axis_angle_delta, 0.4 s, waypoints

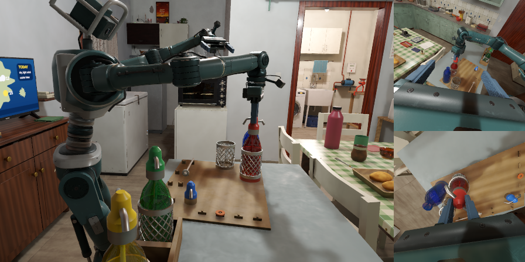R 580 -346 240, 1 -1 -100, -63 -78 0, 26. L 594 -8 501, -3 -93 -37, -100 4 0, 110. Base. Camera 37 -1167 421, 35 91 -23, 93 -36 2

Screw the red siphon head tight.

right position: 0.0 -0.1 -1.2; rotation: 0.02 0.04 -1.00 21.4; gripper: 1.6
left position: 0.2 -0.1 -0.1; rotation: 0.52 0.85 0.01 0.2
base: 0.0 0.0 0.0
